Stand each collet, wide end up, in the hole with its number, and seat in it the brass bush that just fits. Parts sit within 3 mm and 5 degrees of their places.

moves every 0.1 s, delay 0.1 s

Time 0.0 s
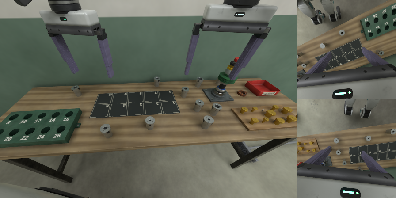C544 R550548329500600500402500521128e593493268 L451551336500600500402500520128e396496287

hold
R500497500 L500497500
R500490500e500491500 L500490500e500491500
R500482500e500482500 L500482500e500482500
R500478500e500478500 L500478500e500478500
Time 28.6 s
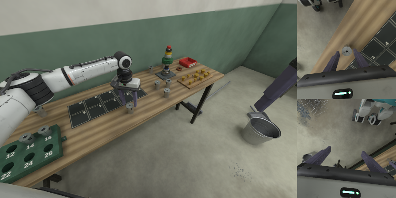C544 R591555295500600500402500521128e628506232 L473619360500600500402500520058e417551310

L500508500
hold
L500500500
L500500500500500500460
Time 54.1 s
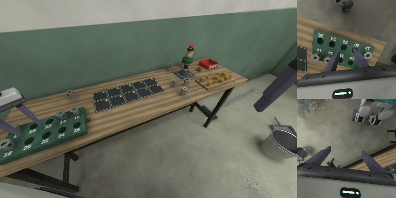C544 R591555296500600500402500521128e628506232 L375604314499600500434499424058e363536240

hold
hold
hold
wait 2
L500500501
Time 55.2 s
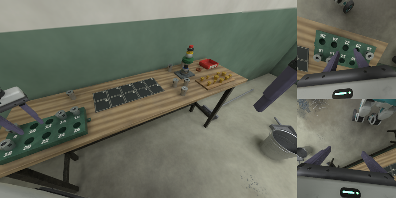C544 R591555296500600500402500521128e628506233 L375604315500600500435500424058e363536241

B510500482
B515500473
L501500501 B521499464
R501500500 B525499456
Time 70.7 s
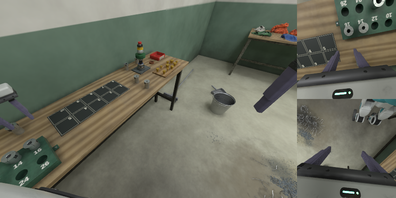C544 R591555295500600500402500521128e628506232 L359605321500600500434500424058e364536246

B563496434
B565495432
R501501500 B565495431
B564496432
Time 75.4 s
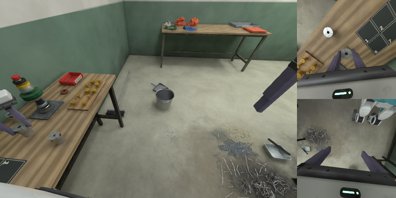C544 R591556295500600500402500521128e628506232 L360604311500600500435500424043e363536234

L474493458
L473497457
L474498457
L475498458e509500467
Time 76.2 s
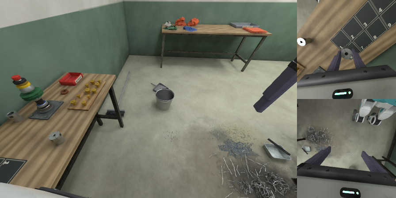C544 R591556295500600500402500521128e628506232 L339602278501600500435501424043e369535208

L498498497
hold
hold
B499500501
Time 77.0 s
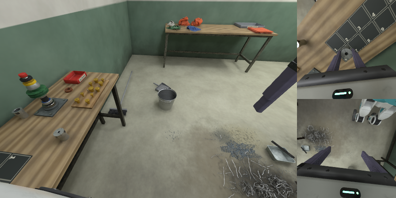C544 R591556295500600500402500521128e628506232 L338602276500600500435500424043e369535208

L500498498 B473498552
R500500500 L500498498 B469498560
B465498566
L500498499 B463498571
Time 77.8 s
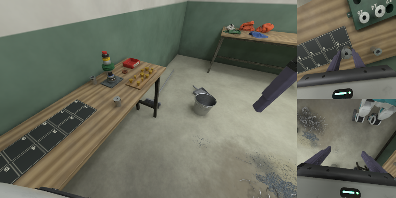C544 R591556296500600500402500521128e629506231 L338602276500600500435500424043e370535213

B467498564
B471498557
B476499547
B481499537
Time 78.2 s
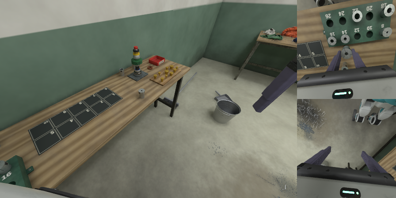C544 R591556296500600500402500521128e628506232 L338602276500600500435500424043e370535210

L501498502 B487499526
R501500500 B493500513
R502501500 L502498503
L501498502
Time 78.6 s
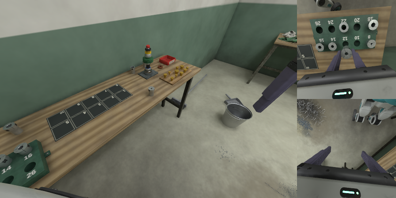C544 R591556296500600500402500521128e628506233 L338602276500600500435500424043e369535208

hold
hold
hold
hold
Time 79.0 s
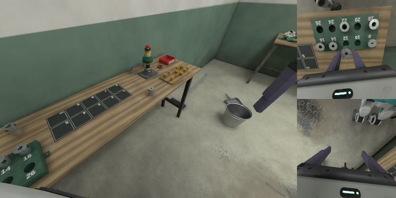C544 R591556296500600500402500521128e628506232 L338602276500600500435500424043e369535208

hold
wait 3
L504507497
L508517494
L507520494
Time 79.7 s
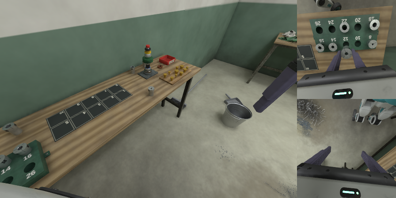C544 R591556296500600500402500521128e628506232 L340606275500600500435500424043e370535206

L505518496
L503514498
L501509499
L500506499
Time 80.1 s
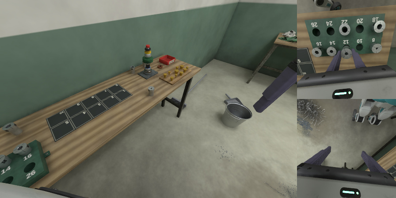C544 R591556296500600500402500521128e628506232 L341614274500600500435500424043e370536205

L500506500
L501510500
L500513500
L500512500e499506503
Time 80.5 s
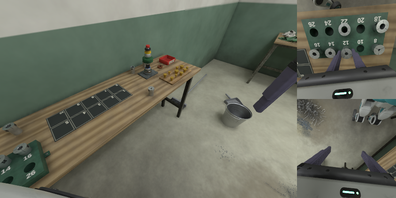C544 R591556296500600500402500521128e628506232 L341620274500600500435500424043e370537206

L500509500
L500504500
hold
hold
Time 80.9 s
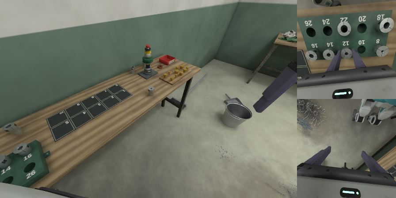C544 R591556296500600500402500521128e628506232 L341622274500600500435500424043e370538206

hold
hold
L501498501
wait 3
L500500500500500500515
hold
L500499501
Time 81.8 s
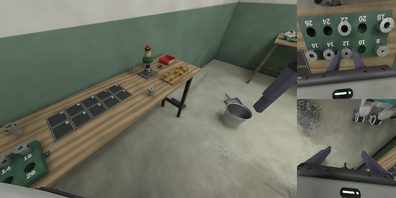C544 R591556296500600500402500521128e628506232 L341622274500600500435500424043e370538207

hold
hold
hold
L500495499
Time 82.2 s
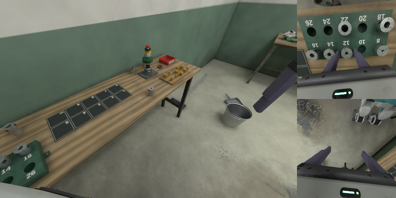C544 R591556296500600500402500521128e628506232 L341621274500600500435500424058e370538207

L500485499
L500474502
L499465507
L495466517
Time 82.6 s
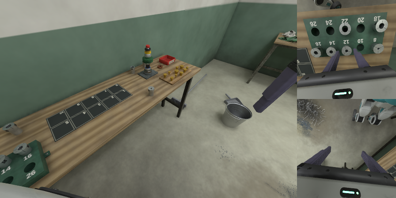C544 R591556296500600500402500521128e628506233 L341611276500600500435500424058e370536207

L489475531e489499529
L486486543e486501544
L484495549e488502548
L484500549
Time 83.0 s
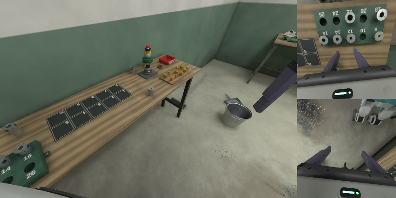C544 R591556296500600500402500521128e628506232 L335603293501600500435500424058e364535224

L483500549
L483500549
L483501550
L484501546
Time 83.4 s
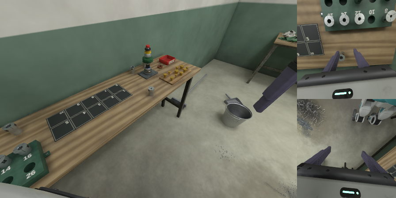C544 R591556296500600500402500521128e628506232 L328603315501600499435500424058e364536250

L486502540
L489505529
L493508515
L496508505
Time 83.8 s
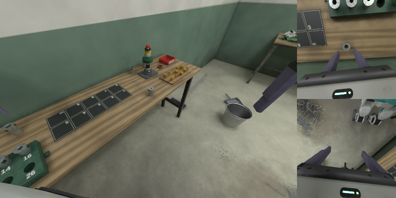C544 R591556296500600500402500521128e628506232 L324605327501600499435500424058e369537269

hold
hold
hold
L502507498
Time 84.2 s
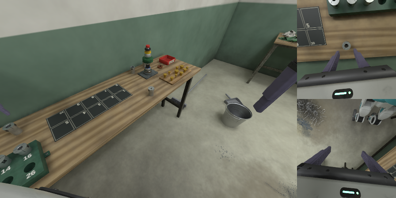C544 R591556296500600500402500521128e628506232 L324606328500600500435500424058e370537269

L504514496
L504520495
L505524495
L503524497
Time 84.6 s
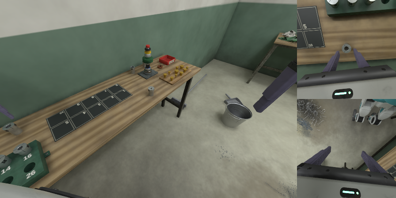C544 R591556296500600500402500521128e628506232 L326616326500600500435500424058e368538265

L501522499
L500518500
L500514500
L500507500
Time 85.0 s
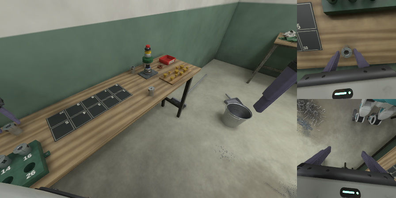C544 R591556296500600500402500521128e628506232 L326623326500600500435500424058e369540266

L500502500
hold
L500500500500500500460
L499500500500500500460
L500500500500500500460
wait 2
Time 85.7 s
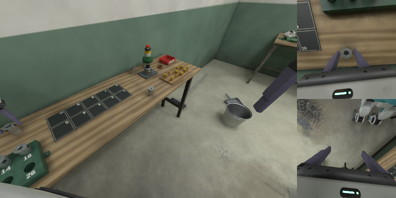C544 R591556296500600500402500521128e628506232 L326624326500600500435500424048e369540266

L500500500500500500490
L500500500500500500490
L500500500500500500490
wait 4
L500490500
L500479500
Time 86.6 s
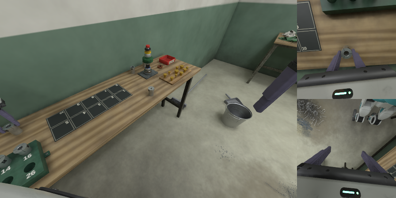C544 R591556296500600500402500521128e628506232 L326623325500600500434500424044e369540266

L502465498
L505457495
L512460485
L520471475
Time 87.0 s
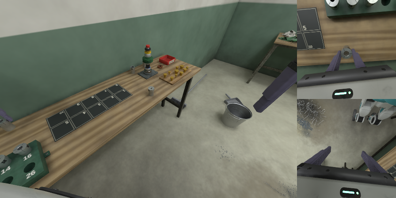C544 R591556296500600500402500521128e628506232 L328606322499600500435499424044e366536257

L526483466e491497449
L530492461e494499447
L531498460e499499449
L532500461e502499454
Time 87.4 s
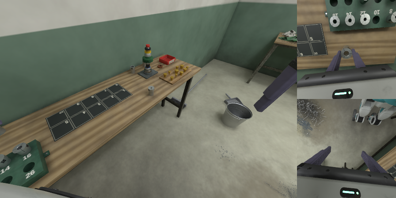C544 R591555296500600500402500521128e628506232 L339602308499600500435500424044e363535234

L530500461
L528499465
L522499474
L514499483
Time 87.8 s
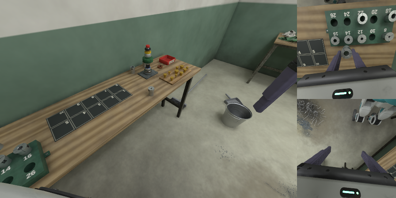C544 R591556296500600500402500521128e628506233 L352602292499600500435500424044e366535218

L507499492
hold
L501499500500500500500
hold
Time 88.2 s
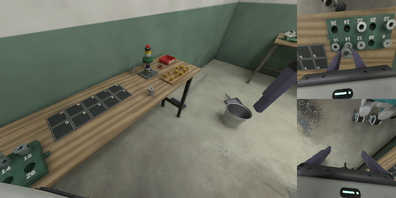C544 R591556296500600500402500521128e628506232 L354602289500600500435500424044e367534215

L500499500
B500500501
B494500511
B484500528
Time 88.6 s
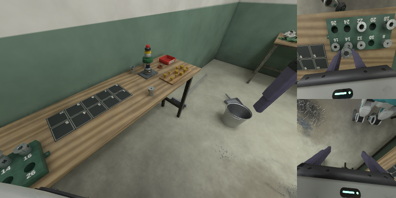C544 R591556296500600500402500521128e628506233 L354602289500600500435500424044e366534214

R499499498 L499498497 B474499543
R498498498 L498498496 B470499549
B473499545
R501501501 L501499501 B482499531
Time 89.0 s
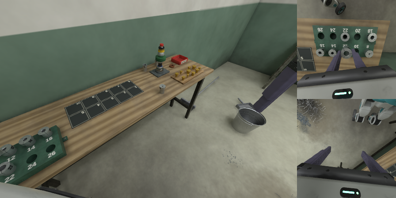C544 R591556296500600500402500521128e627506234 L353602289500600500435500424044e367534212

hold
R502502501 L502498503
hold
hold
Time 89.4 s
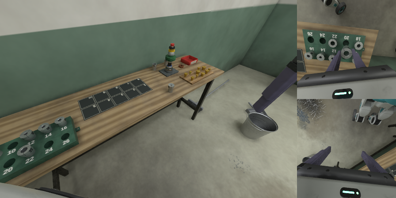C544 R591556296500600500402500521128e628506232 L354602289500600500435500424044e366534215

hold
hold
R501500500
hold
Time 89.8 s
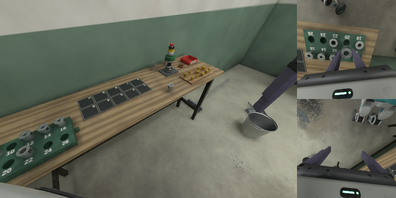C544 R591556296500600500402500521128e628506232 L354602289500600500435500424044e366534215

hold
hold
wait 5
L504508495
L508517490
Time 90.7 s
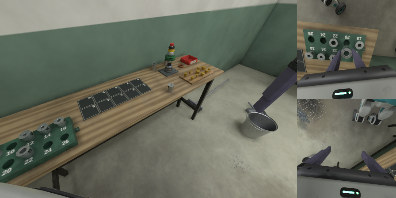C544 R591556296500600500402500521128e628506232 L354604289500600500435500424044e367534214

L508520490
L505519493
L503515497
L501510499
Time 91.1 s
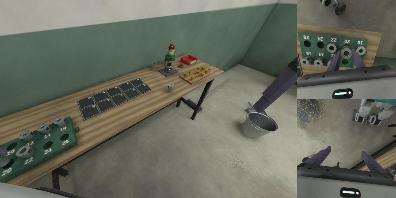C544 R591556296500600500402500521128e628506232 L357613286500600500435500424044e368534212

L500507500
L500507500
L500510500
L500513500e499505502
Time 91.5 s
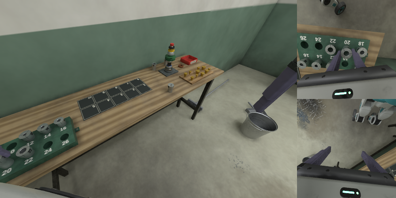C544 R591556296500600500402500521128e628506232 L357617285500600500435500424044e367534213

L500512500
L500509500
L501504500
L501500500
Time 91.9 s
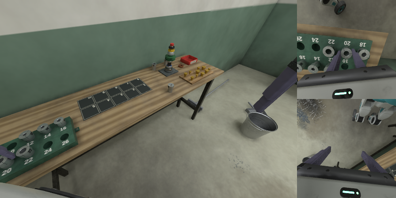C544 R591556296500600500402500521128e628506232 L357622286500600500435500424044e367536214

hold
hold
L500500500500500500514
hold
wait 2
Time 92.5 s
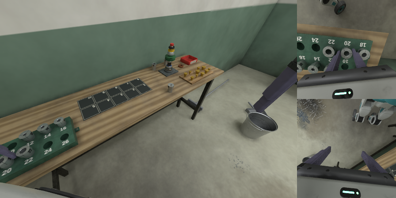C544 R591556296500600500402500521128e628506232 L357622286500600500435500424058e367535214

hold
hold
L500494500
L500485500
L502476500
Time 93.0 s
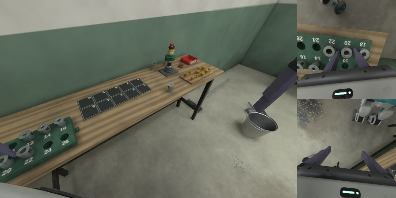C544 R591556296500600500402500521128e628506232 L357617286500600500435500424058e367535213

L506468502
L516469508
L529477514e497501509
L539487518e494505517
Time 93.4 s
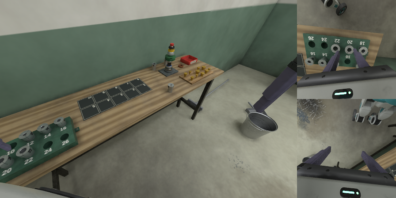C544 R591555296500600500402500521128e628506233 L364605289500600500435500424058e367533214

L543495520
L544499521
L543501520
L536500517
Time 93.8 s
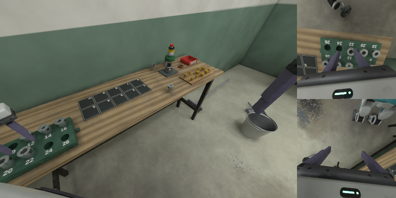C544 R591557296500600500402500521128e628507232 L383606298499600500435499424058e364535226

L525500512
L514500507
hold
hold
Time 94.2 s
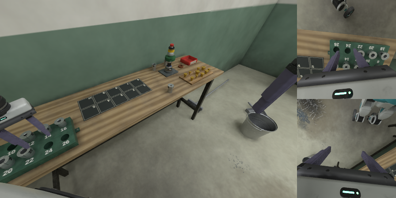C544 R591557296500600500402500521128e628507232 L390606301500600500435500424058e363535232

hold
hold
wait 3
B502500497
B506500490
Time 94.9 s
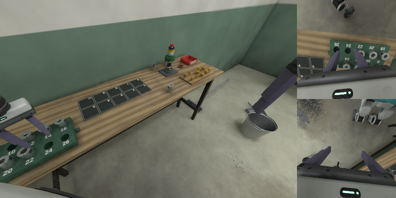C544 R591557296500600500402500521128e628507233 L390606302500600500435500424058e363535232

B513500480
B520499469
R501501501 B527499459
L501500501 B533499450
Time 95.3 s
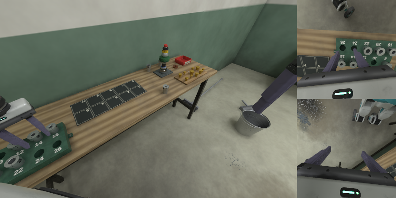C544 R591557296500600500402500521128e629507232 L390606302500600500435500424058e364535236

R501500500 B538498443
B541497436
L501500501 B544497430
B547497426
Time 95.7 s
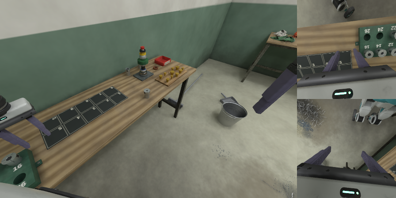C544 R591557295500600500402500521128e629507231 L390606302500600500435500424058e365535238

B549497424
R501501500 B550497423
B549496424
B548496426
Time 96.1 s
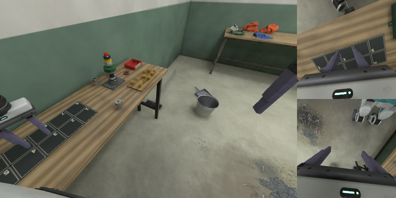C544 R591557295500600500402500521128e628507232 L391606302500600500435500424058e363535232

B546497429
B542498434
B538498441
R499499499 B533498448
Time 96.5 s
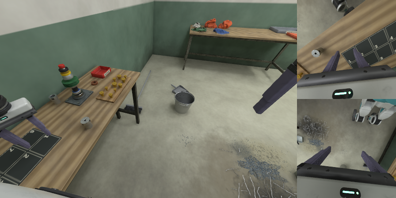C544 R591557295500600500402500521128e628507232 L390606302500600500435500424058e363535232

B528498456
B522499466
L499499499 B516500476
R499500500 B509500486
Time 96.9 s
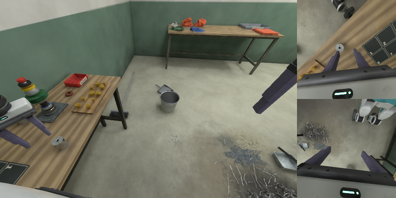C544 R591557295500600500402500521128e628507232 L390606302500600500435499424058e363535232

L499500498
hold
hold
hold
